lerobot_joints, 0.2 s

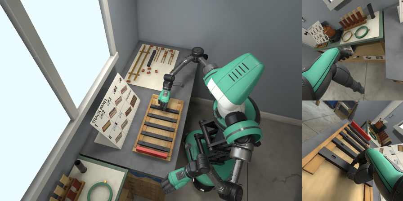R joints 76 84 -64 128 108 -46 -34, 449 -174 844, 10 16 -98, 38 91 18, 9, tips 15 32 124, 15 67 125, 7 45 63, -10 42 56, -22 41 51. L joints 65 56 -1 111 55 -113 25, 516 386 1026, 1 -1 -100, -99 -17 -1, 96, tips 15 12 123, 21 -106 124, 4 -106 125, -13 -107 122, -28 -104 102. Torso joints 136. Base. Camera 662 646 2046, -8 -60 -80, -99 14 0
{"right_j1.pos": 76.5, "right_j2.pos": 83.8, "right_j3.pos": -63.8, "right_j4.pos": 127.8, "right_j5.pos": 108.3, "right_j6.pos": -46.4, "right_j7.pos": -33.7, "right_grip.pos": 9, "right_thumb_x.pos": 14.8, "right_thumb_y.pos": 32.0, "right_thumb_z.pos": 124.3, "right_index_x.pos": 14.8, "right_index_y.pos": 66.8, "right_index_z.pos": 125.0, "right_middle_x.pos": 6.6, "right_middle_y.pos": 44.8, "right_middle_z.pos": 63.2, "right_ring_x.pos": -10.2, "right_ring_y.pos": 41.8, "right_ring_z.pos": 56.1, "right_little_x.pos": -21.7, "right_little_y.pos": 41.5, "right_little_z.pos": 51.1, "left_j1.pos": 64.6, "left_j2.pos": 55.9, "left_j3.pos": -1.4, "left_j4.pos": 110.8, "left_j5.pos": 55.4, "left_j6.pos": -113.1, "left_j7.pos": 25.2, "left_grip.pos": 100, "left_thumb_x.pos": 15.1, "left_thumb_y.pos": 12.0, "left_thumb_z.pos": 123.1, "left_index_x.pos": 21.1, "left_index_y.pos": -105.7, "left_index_z.pos": 124.2, "left_middle_x.pos": 4.0, "left_middle_y.pos": -106.2, "left_middle_z.pos": 125.3, "left_ring_x.pos": -12.5, "left_ring_y.pos": -106.9, "left_ring_z.pos": 121.5, "left_little_x.pos": -28.1, "left_little_y.pos": -104.4, "left_little_z.pos": 102.2, "t1.pos": 135.9, "forward.pos": 0.0, "left.pos": 0.0, "turn_left.pos": 0.0}

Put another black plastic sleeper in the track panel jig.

{"right_j1.pos": 78.4, "right_j2.pos": 80.6, "right_j3.pos": -63.4, "right_j4.pos": 127.4, "right_j5.pos": 102.1, "right_j6.pos": -52.8, "right_j7.pos": -26.7, "right_grip.pos": 0, "right_thumb_x.pos": 16.0, "right_thumb_y.pos": 45.6, "right_thumb_z.pos": 120.4, "right_index_x.pos": 16.9, "right_index_y.pos": 53.8, "right_index_z.pos": 121.3, "right_middle_x.pos": 6.6, "right_middle_y.pos": 44.9, "right_middle_z.pos": 63.3, "right_ring_x.pos": -10.5, "right_ring_y.pos": 42.0, "right_ring_z.pos": 55.9, "right_little_x.pos": -21.1, "right_little_y.pos": 40.9, "right_little_z.pos": 51.7, "left_j1.pos": 64.7, "left_j2.pos": 55.8, "left_j3.pos": -1.6, "left_j4.pos": 110.8, "left_j5.pos": 55.3, "left_j6.pos": -113.1, "left_j7.pos": 25.2, "left_grip.pos": 100, "left_thumb_x.pos": 15.1, "left_thumb_y.pos": 12.0, "left_thumb_z.pos": 123.1, "left_index_x.pos": 21.1, "left_index_y.pos": -105.7, "left_index_z.pos": 124.2, "left_middle_x.pos": 4.0, "left_middle_y.pos": -106.2, "left_middle_z.pos": 125.3, "left_ring_x.pos": -12.6, "left_ring_y.pos": -106.9, "left_ring_z.pos": 121.5, "left_little_x.pos": -28.2, "left_little_y.pos": -104.4, "left_little_z.pos": 102.2, "t1.pos": 135.9, "forward.pos": 0.0, "left.pos": 0.1, "turn_left.pos": 0.0}
